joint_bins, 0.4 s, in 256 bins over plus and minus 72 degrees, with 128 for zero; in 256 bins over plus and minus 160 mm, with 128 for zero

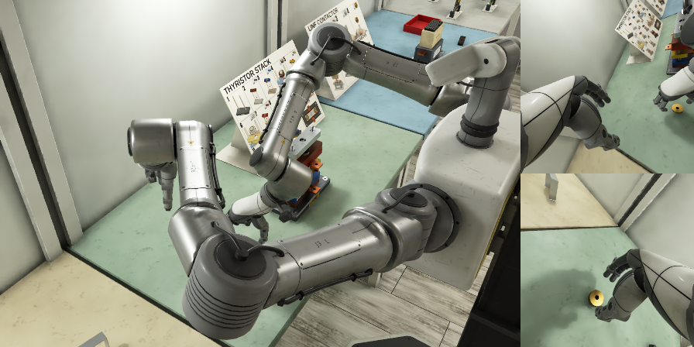R joints 108 12 -99 99 -121 58 -83, 475 189 60, 0 0 -100, 89 46 0, 62, tips 12 12 134, 26 90 135, 7 89 136, -11 43 71. L joints 91 97 -78 123 106 -52 6, 565 340 285, 0 0 -100, -76 65 0, 69, tips 12 -8 134, 26 -93 136, 7 -93 135, -11 -44 71. Torso joints 658. Base. Camera -81 903 987, 46 -64 -62, -81 -58 0

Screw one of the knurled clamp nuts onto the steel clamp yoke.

123 125 125 127 121 128 132 120 129 134 128 128 121 128 128 122 128 128 128 128 128 128 128 128 128 128 128 170 128 128 128 128 128 128 128 128 128 128 128 128 128 128 128 128
